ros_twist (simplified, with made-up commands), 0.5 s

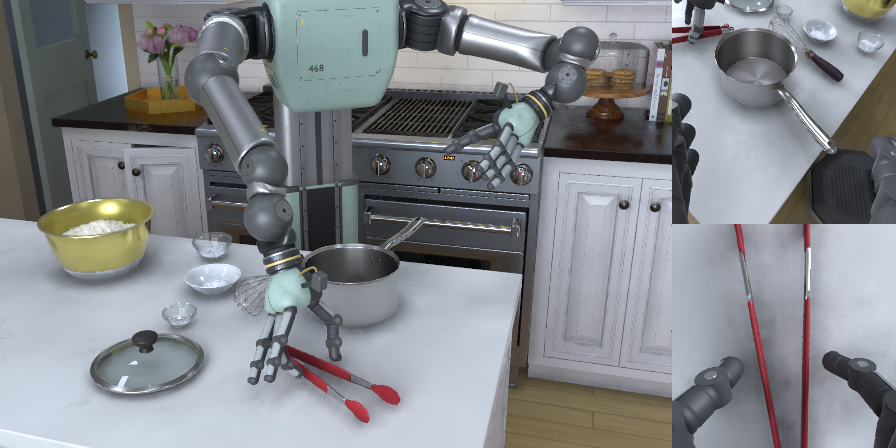R 821 -263 31, 45 17 -88, 42 -90 4, 58, tips 0 -40 144, 23 100 132, 0 36 145, -23 100 132. L 564 121 239, -2 -82 -57, -100 -2 7, 126, tips 0 76 145, 23 -74 147, 0 -74 147, -23 -74 147. Camera 1801 -519 643, -89 27 -36, 30 95 -2

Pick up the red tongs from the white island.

right_twist: {linear: {x: -0.095, y: -0.045, z: 0.000}, angular: {x: -0.04, y: 0.19, z: 0.00}}
right_gripper: {position: 0.052}
right_thumb: {thumb_x: 0.000, thumb_y: 0.010, thumb_z: 0.001}
right_index: {index_x: 0.000, index_y: 0.002, index_z: -0.002}
right_middle: {middle_x: 0.000, middle_y: -0.009, middle_z: 0.003}
right_ring: {ring_x: 0.000, ring_y: 0.002, ring_z: -0.002}
left_twist: {linear: {x: 0.000, y: -0.001, z: 0.000}, angular: {x: 0.00, y: 0.00, z: 0.00}}
left_gripper: {position: 0.126}
left_thumb: {thumb_x: 0.000, thumb_y: 0.000, thumb_z: 0.000}
left_index: {index_x: 0.000, index_y: 0.000, index_z: 0.000}
left_middle: {middle_x: 0.000, middle_y: 0.000, middle_z: 0.000}
left_ring: {ring_x: 0.000, ring_y: 0.000, ring_z: 0.000}
